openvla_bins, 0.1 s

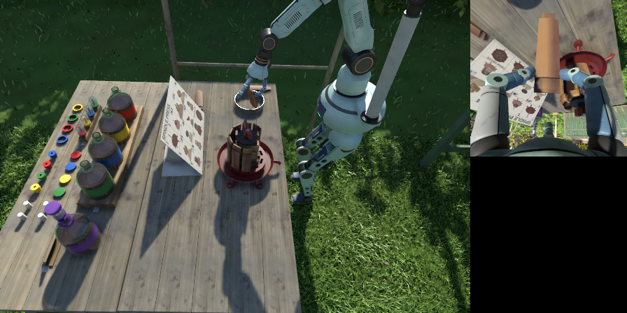R 74 -301 1358, -25 70 67, 39 70 -60, 98, tips 0 -31 146, 22 15 147, -98 57 127. Base. Camera 1165, 3 -61 -79

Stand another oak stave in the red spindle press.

137 136 112 127 132 140 149 128 128 128 128 128 128 128 128 128 128 128 128
